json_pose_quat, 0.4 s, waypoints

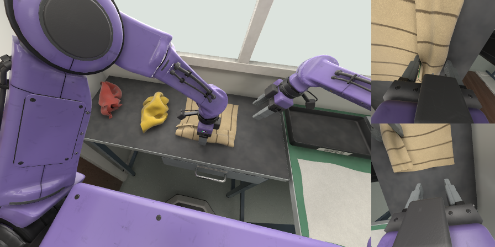R 525 -183 886, 1 37 -93, 100 -2 0, 56. L 414 4 817, 0 0 -100, -100 1 0, 64. Base. Head 12 58. Camera 118 14 1359, 52 11 -85, 21 -98 0
{"right": {"position": [0.525, -0.183, 0.886], "rotation": [0.132, -0.702, -0.687, -0.135], "gripper": 0.056}, "left": {"position": [0.414, 0.004, 0.817], "rotation": [0.000, 0.704, -0.711, 0.001], "gripper": 0.064}, "base": [0.000, 0.000, 0.000], "head": [0.211, 1.013]}

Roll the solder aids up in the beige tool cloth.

{"right": {"position": [0.525, -0.182, 0.887]}, "left": {"position": [0.408, 0.002, 0.817], "rotation": [-0.002, 0.703, -0.711, -0.002], "gripper": 0.058}}
